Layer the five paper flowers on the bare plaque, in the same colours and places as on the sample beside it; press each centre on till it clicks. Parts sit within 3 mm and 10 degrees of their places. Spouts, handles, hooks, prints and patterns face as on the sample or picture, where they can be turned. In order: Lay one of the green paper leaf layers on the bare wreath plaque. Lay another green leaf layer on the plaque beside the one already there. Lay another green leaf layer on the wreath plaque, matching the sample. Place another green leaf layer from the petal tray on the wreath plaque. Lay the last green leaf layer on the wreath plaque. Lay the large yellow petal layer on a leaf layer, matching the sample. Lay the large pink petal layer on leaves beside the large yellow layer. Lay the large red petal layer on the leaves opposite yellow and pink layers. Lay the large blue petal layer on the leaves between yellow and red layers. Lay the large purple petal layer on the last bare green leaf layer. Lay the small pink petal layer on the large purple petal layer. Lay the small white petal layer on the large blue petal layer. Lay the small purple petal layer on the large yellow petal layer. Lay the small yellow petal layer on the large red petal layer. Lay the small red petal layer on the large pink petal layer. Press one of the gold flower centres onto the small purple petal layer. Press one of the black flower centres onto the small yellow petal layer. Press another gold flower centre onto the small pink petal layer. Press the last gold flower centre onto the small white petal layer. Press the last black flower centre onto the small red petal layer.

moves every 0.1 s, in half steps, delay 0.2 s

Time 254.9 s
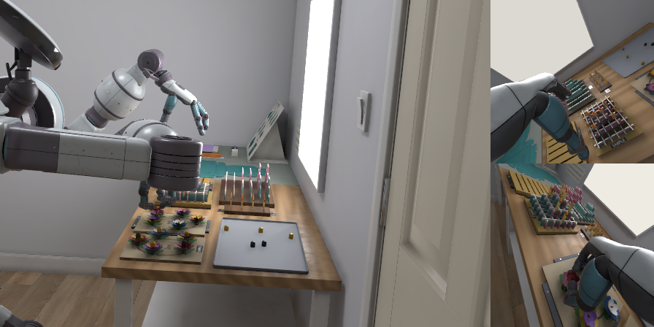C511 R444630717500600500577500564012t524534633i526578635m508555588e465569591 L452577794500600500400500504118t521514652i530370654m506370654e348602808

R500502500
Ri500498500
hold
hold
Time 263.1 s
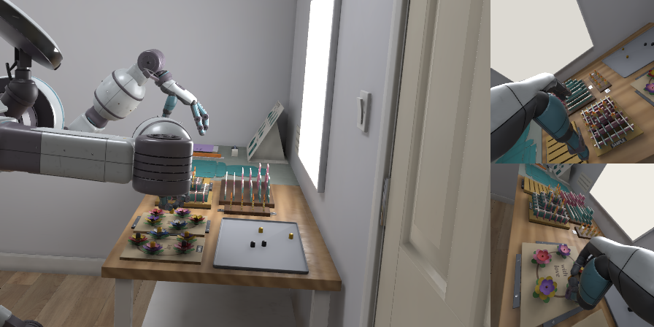C511 R455624697500600501560499580000t524542634i527569636m509555579e462564561 L452577794500600500400500504118t521514652i530370654m506370654e348603808

R464510500500496502500
R482510499
R494510500
hold
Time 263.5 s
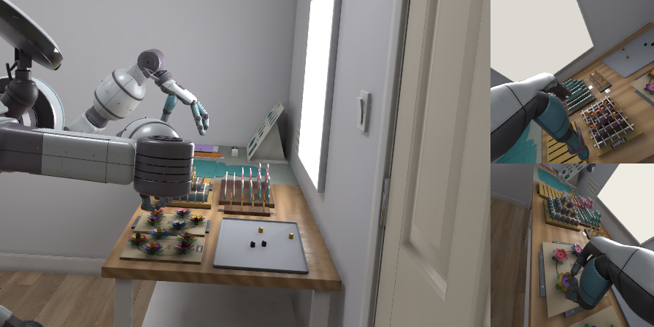C511 R445625697500600500557500582000t524542634i527569636m509555579e463565563 L452577794500600500400500504118t521514652i530370654m506370654e348602808

hold
R500500500
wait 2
R502502500
R502504502
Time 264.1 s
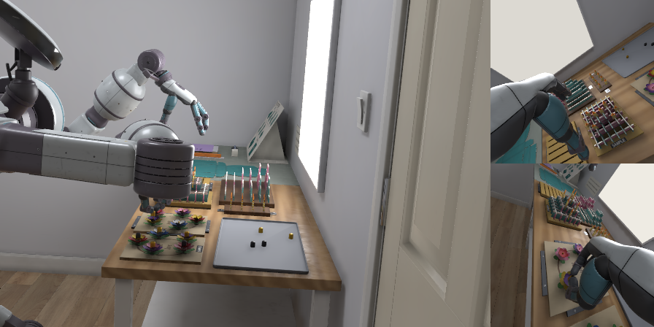C511 R444626696500600500557500582000t524542634i527569636m509555579e463566563 L452577794500600500400500504118t521514652i530370654m506370654e348603808

R502506502
hold
R500504500
R500504500
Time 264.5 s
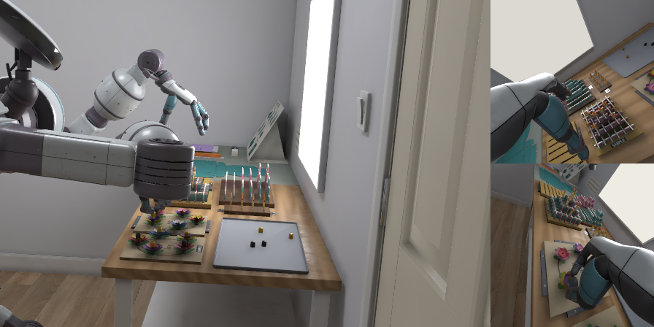C511 R444627697500600500557500582000t524542634i527569636m509555579e463567563 L452577794500600500400500504118t521514652i530370654m506370654e348603808

R500504500
R500504500
R500504500
R500506500
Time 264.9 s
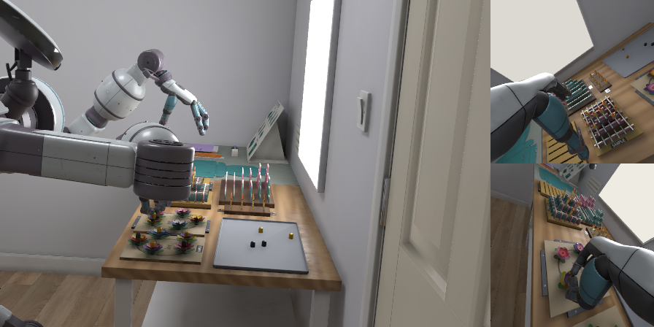C511 R445628697500600500557500582000t524542634i527569636m509555579e463567563 L452577794500600500400500504118t521514652i530370654m506370654e348603808

R500506500
hold
hold
hold
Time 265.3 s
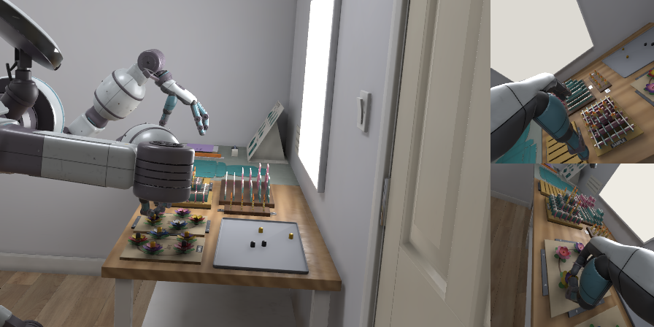C511 R445629697500600500557500582000t524542634i527569636m509555579e463568563 L452577794500600500400500504118t521514652i530370654m506370654e348603808

Rt501509496i502492495m500501500
R500504500t501510495i502490494
R500506500t501511495m500501499
R500508500
R500512500
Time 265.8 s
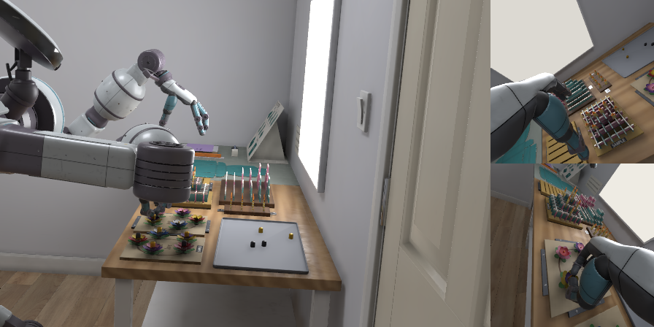C511 R445629697500600500557500582000t524542633i528569636m509556579e463568563 L452577794500600500400500504118t521514652i530370654m506370654e348603808

R500516500
R500520500
R500520500
R500500500
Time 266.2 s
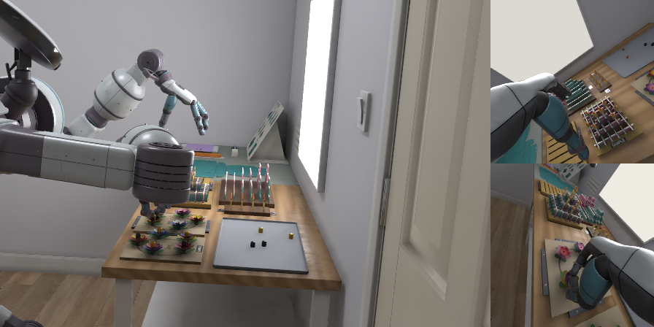C511 R445629697500600500557500582000t524542633i527569636m509556578e463569563 L452577794500600501400500504118t521514652i530370654m506370654e348603808

hold
hold
hold
hold
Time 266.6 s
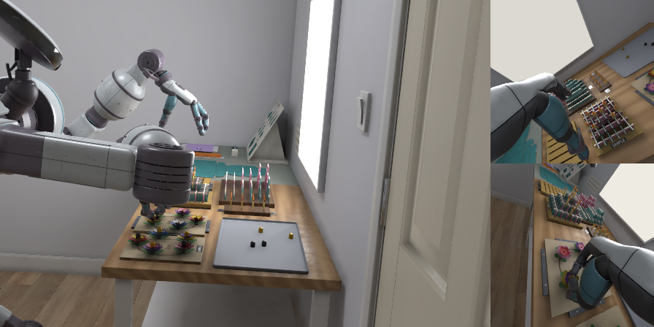C511 R445629697499600500557500582000t524542634i527569635m509556578e463569563 L452577794500600500400500504118t521514652i530370654m506370654e348603808

hold
Rt501508496i501492496
Rt500502499i500498499
Rt500499500i500501500
hold
Rt500498500i500502500
R500502500t500498500
Rt500496500i499504500m500500501
Ri499506500m500499506
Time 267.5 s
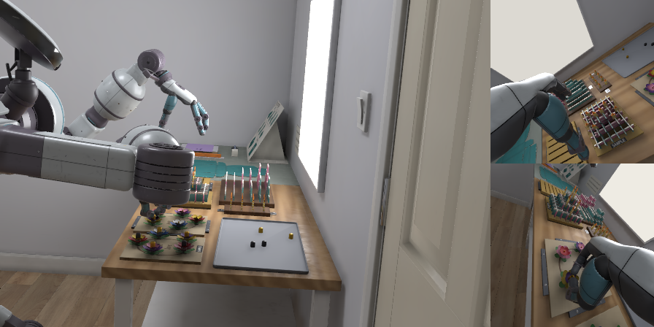C511 R445629697500600500557500582001t523541634i527570635m509556578e463569563 L452577794500600500400500504118t521514652i530370654m506370654e348603808

Rt500499500m500498509
Rt501501500m500498509
Rm500500507
R500498500m500500505
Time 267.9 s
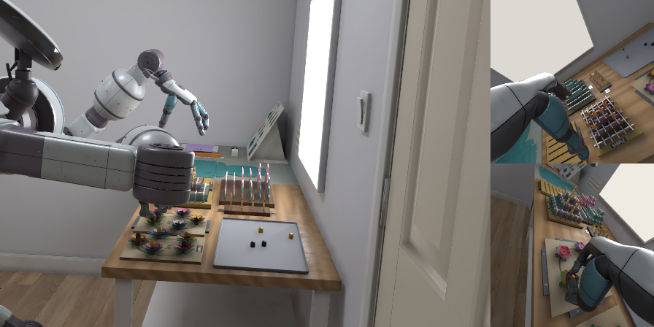C511 R445630697500600500557500582006t524539634i526576636m509554587e463569564 L452577794500600500400500504118t521514652i530370654m506370654e348603808

hold
R500494500m500500502
R502490498
R508486497
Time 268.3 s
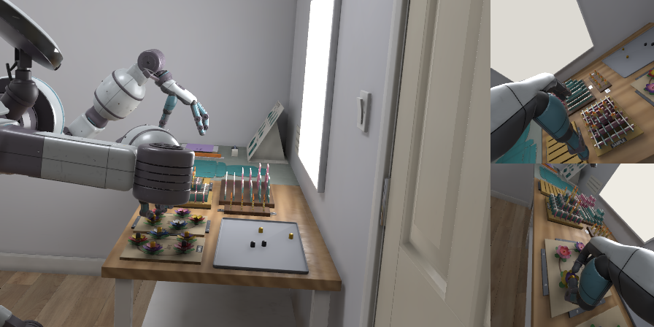C511 R445629697500600500557500582005t524539633i526577636m509554592e463569564 L452577794500600500400500504118t521514652i530370654m506370654e348603808

R518484493
R543488483
R570492474e489486455
R588496465e485488447
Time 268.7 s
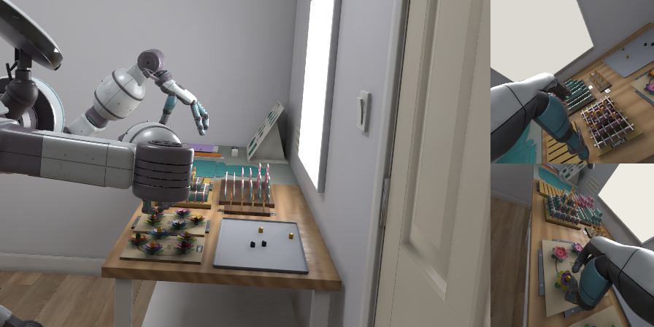C511 R447626696500600500557500582005t524539634i526577636m509554592e462568562 L452577794500600500400500504118t521514652i530370654m506370654e348603808

R599498462e485490447
R599502462e487496453
R601500462e487496457
R601498462e486496461
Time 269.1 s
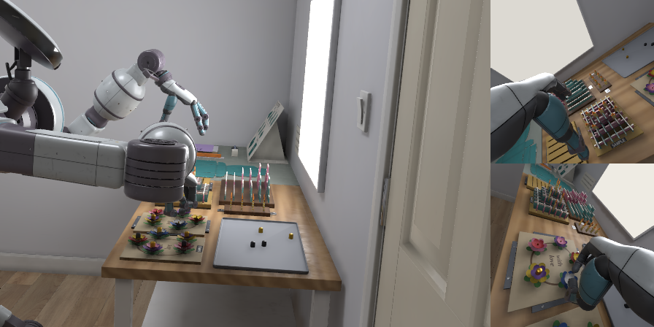C511 R465626689499600500557500582005t524539634i526577636m509554592e460565553 L452577794500600500400500504118t521514652i530370654m506370654e348602808

R601498462e488498469
R601500462500500498500e490498473
R601500462e491500477
R601500462e493500482
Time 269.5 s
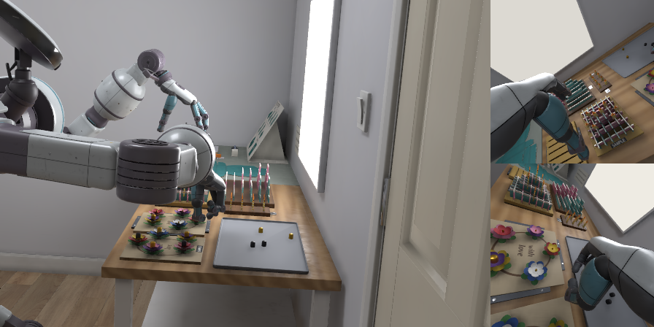C511 R485626681499600500557500582005t524539634i526577636m509554592e457565546 L452577794500600500400500504118t521514652i530370654m506370654e348602808

R601500462e497502492
R601500462e498504496
R599500462e500506500
R588506465e502508504
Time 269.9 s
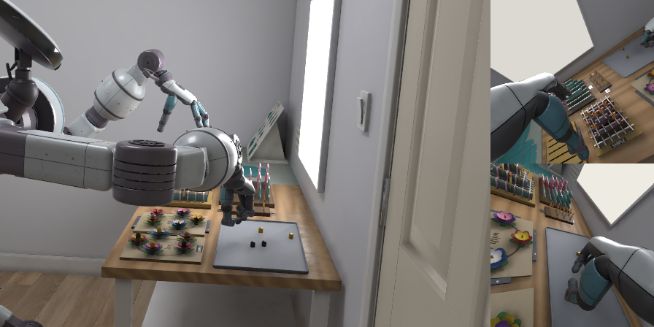C511 R505626673500600500556500583005t524539634i526577636m509554592e456565542 L452577794500600501400500504118t521514652i530370654m506370654e348603808

R574508473e500510502
R549516481e500512502
R531520488e502512504
R514520495
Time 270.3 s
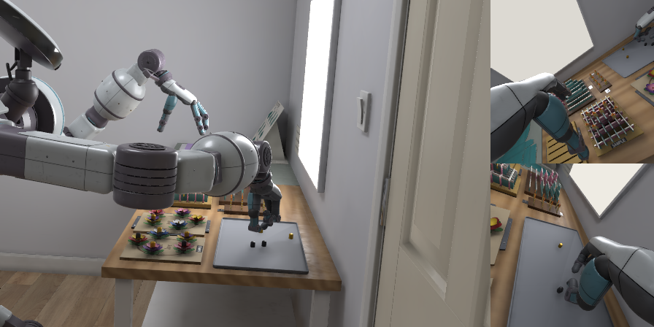C511 R522627667500600500556500583005t524539634i526577636m509554592e456566543 L453577794500600501400500504118t521514652i530370654m506370654e348602808

R506516498
R502510500
R500506500
hold
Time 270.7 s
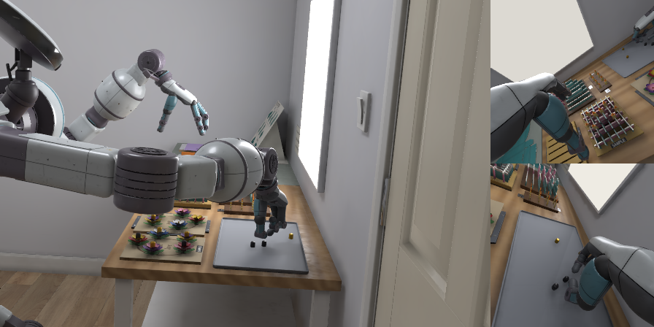C511 R525631665500600500556500583005t524539634i526577636m509554592e457568544 L452577794500600500400500504118t521514652i530370654m506370654e348603808

hold
R498502500
R496504502
R492508505
R492514505
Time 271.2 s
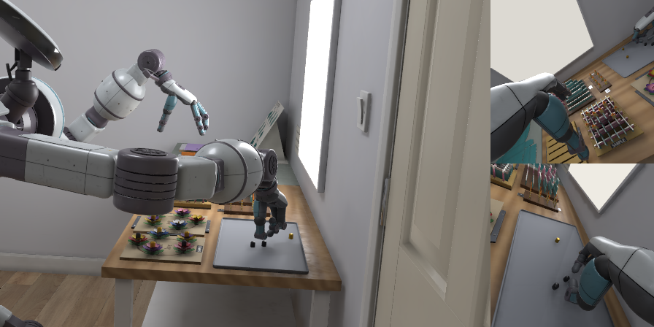C511 R525631666500600500557500582005t524539634i526577636m509554592e457569544 L452577794500600500400500504118t521514652i530370654m506370654e348603808

R494518504
R498514502
R500510500
hold
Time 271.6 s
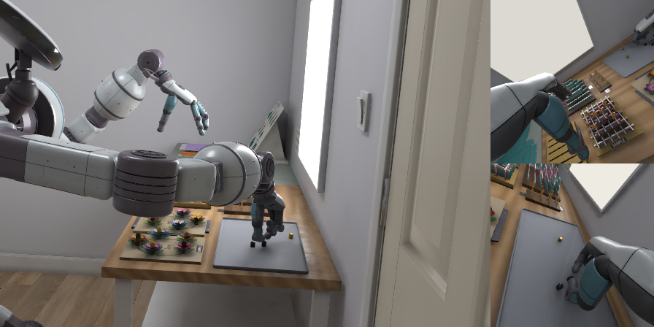C511 R523634666500600500556500583005t524539634i526577636m509554592e457570544 L452577794500600500400500504118t521514652i530370654m506370654e348603808

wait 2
Rt500502500i500498500
Rt500505500i501495500
Ri501495500
Rt500504500i501495500
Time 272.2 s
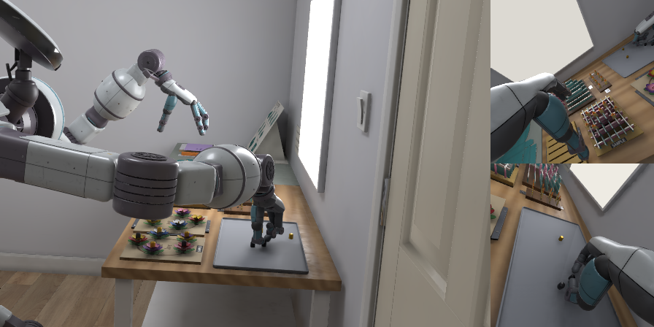C511 R523635666500600500557500582005t524540633i526576636m509554592e456571544 L452577794500600500400500504118t521514652i530370654m506370654e348603808

Rt500503500i501495500
Rt500503500i500498500
Rt500501498i500498498
Rt500503497i500496497m500500497
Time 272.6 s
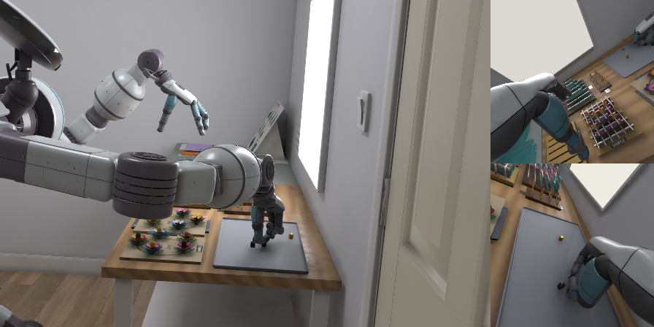C511 R524635666500600500557500582000t524544634i527571636m509554592e456571544 L452577794500600500400500504118t521514652i530370654m506370654e348603808

Rt501504497i501494497m500499496
Ri501495497
Rt501506497i501494497m500500496
Rm500500496
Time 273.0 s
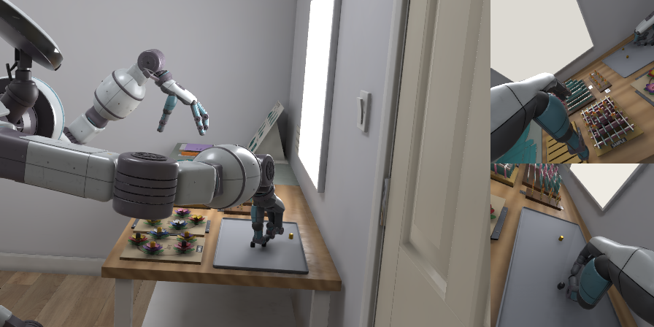C511 R524635666500600500557500582000t524544633i527571636m509554590e456571544 L452577794500600500400500504118t521514652i530370654m506370654e348603808

Rm500500496
Rm500500496
R500492500
R500478500m500500496
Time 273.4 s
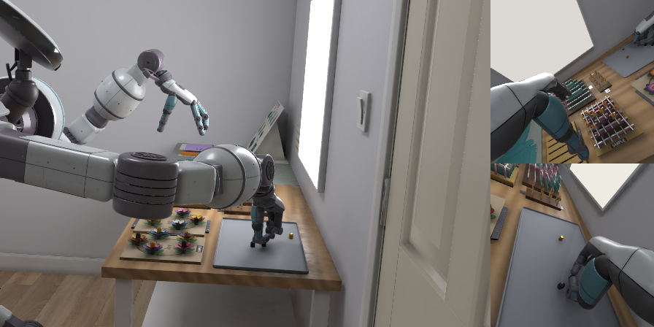C511 R523635666500600500557500582000t525544633i527570636m509554585e456571544 L452577794500600500400500504118t521514652i530370654m506370654e348603808

R496460504e500476498
R490450507e500468498
R477452519500502500500m500501498e502468502
R456468535500506500500e505476510
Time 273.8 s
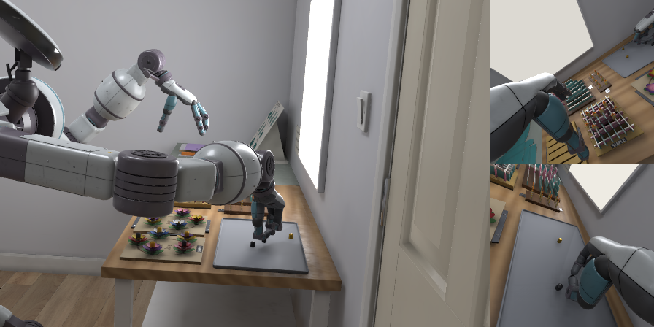C511 R523631666500600500557500582000t525544633i527570636m509554581e457569544 L453577794500600500400500504118t521514652i530370654m506370654e348603808

R437484552500508500500e507482516
R426494562500510500500e510486527
R420498565500510500500e512490533
R418500567500510502500e514494539
